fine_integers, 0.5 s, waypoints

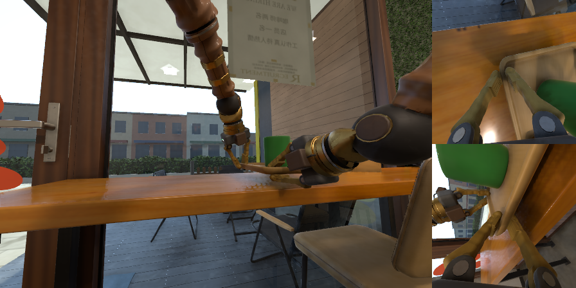R 543 118 36, 61 74 -30, -18 -24 -95, 9. L 638 250 50, 49 4 -87, 65 -68 34, 8. Camera 162 47 75, 84 54 8, 54 -84 -1
54338,11827,3568,-17971,6257,-4822,940,63786,25043,5005,26395,11681,7152,825

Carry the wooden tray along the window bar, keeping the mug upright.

43642,22753,3704,-18498,2696,-2504,0,48042,38591,4975,24695,16590,7534,0
